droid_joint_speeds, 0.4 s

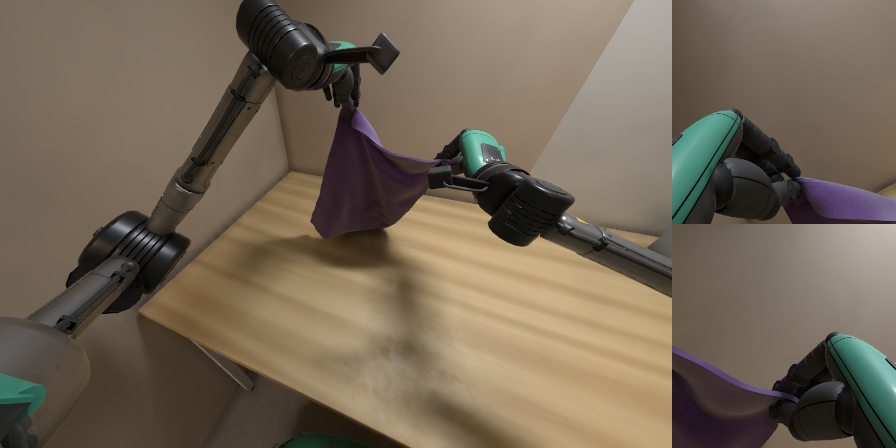R joints 69 53 -65 124 -1 -60 91, 595 -104 291, 72 27 -64, 68 -14 72, 0, tips 15 43 124, 23 51 126, 3 48 125, -12 46 122, -27 48 109. L joints 71 28 -37 112 23 -82 38, 605 85 394, 57 -9 -81, -80 13 -58, 0, tips 14 -39 125, 22 -54 127, 3 -49 127, -13 -47 122, -28 -49 109. Torso joints 244. Base. Head 11 34. Camera 141 17 504, 73 16 -66, 20 -98 -2

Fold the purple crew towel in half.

[0.50, 0.11, 0.08, -0.02, 1.03, 0.05, -0.77, 1.00, 0.000, 0.000, 0.000, 0.000, 0.000, 0.000, 0.000, 0.000, 0.000, 0.000, 0.000, 0.000, 0.000, 0.000, 0.000, 0.03, 0.10, 0.18, 0.06, 0.35, -0.03, -0.19, 1.00, 0.000, 0.000, 0.000, 0.000, 0.000, 0.000, 0.000, 0.000, 0.000, 0.000, 0.000, 0.000, 0.000, 0.000, 0.000, 0.004, 0.000, 0.000, 0.000, 0.00, 0.00]
